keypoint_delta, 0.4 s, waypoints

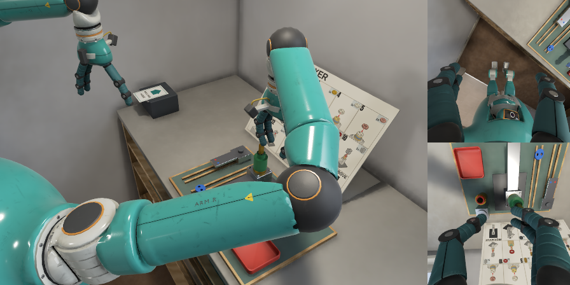R 129 488 600, 0 100 0, -50 0 87, 42, tips 0 -30 146, 12 29 147, -12 29 147. L -289 433 754, 0 100 0, 89 0 -45, 126, tips 0 75 145, 12 -74 147, -12 -74 147. Base. Camera 714, -2 62 78, 100 3 0

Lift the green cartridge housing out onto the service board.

R475496534503499496499499504t500500500i500500500m500500500 L500500500500500500500500500 B500500500
